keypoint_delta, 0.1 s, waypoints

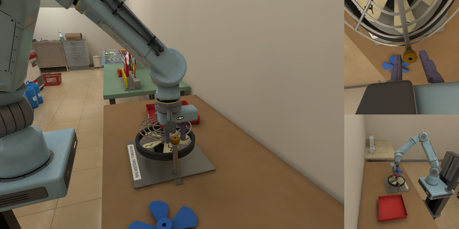R -12 289 474, 0 100 1, 96 -1 29, 35. Base. Camera 429, -1 41 91, 100 2 0

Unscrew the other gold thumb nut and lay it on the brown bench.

R502500515507500546493500452 B500500500
